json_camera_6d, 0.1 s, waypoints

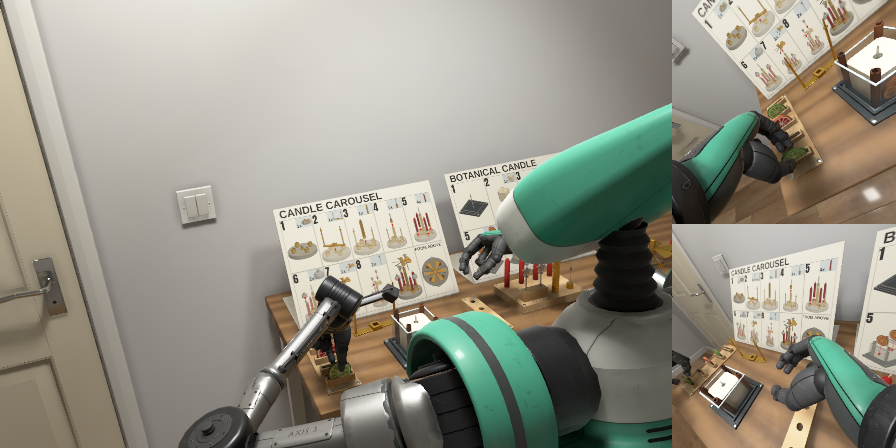R 304 104 1252, -61 79 -10, -49 -27 83, 24, tips 15 27 124, 24 66 126, 7 67 125, -10 40 66, -22 39 60. L 5 269 1107, 9 93 36, 31 31 -90, 16, tips 15 -31 125, 24 -62 126, 6 -62 125, -9 -40 67, -21 -39 60. Base. Camera 1561, -9 -93 -35
{"right": {"position": [0.304, 0.104, 1.252], "rotation": [-0.622, -0.556, -0.551, -0.489, -0.273, 0.828], "gripper": 0.024, "thumb": [0.015, 0.027, 0.124], "index": [0.024, 0.066, 0.126], "middle": [0.007, 0.067, 0.125], "ring": [-0.010, 0.040, 0.066], "little": [-0.022, 0.039, 0.060]}, "left": {"position": [0.005, 0.269, 1.107], "rotation": [0.947, -0.190, 0.258, 0.308, 0.314, -0.898], "gripper": 0.016, "thumb": [0.015, -0.031, 0.125], "index": [0.024, -0.062, 0.126], "middle": [0.006, -0.062, 0.125], "ring": [-0.009, -0.040, 0.067], "little": [-0.021, -0.039, 0.060]}, "base": [0.000, 0.000, 0.000]}

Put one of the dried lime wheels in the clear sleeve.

{"right": {"position": [0.305, 0.104, 1.251], "rotation": [-0.622, -0.556, -0.551, -0.489, -0.274, 0.828], "gripper": 0.025, "thumb": [0.015, 0.027, 0.124], "index": [0.024, 0.066, 0.126], "middle": [0.007, 0.067, 0.125], "ring": [-0.010, 0.041, 0.065], "little": [-0.021, 0.039, 0.059]}, "left": {"position": [0.006, 0.270, 1.107], "rotation": [0.947, -0.190, 0.259, 0.308, 0.313, -0.898], "gripper": 0.016, "thumb": [0.015, -0.031, 0.125], "index": [0.024, -0.062, 0.126], "middle": [0.006, -0.062, 0.125], "ring": [-0.009, -0.040, 0.067], "little": [-0.022, -0.039, 0.059]}, "base": [0.000, 0.000, 0.000]}
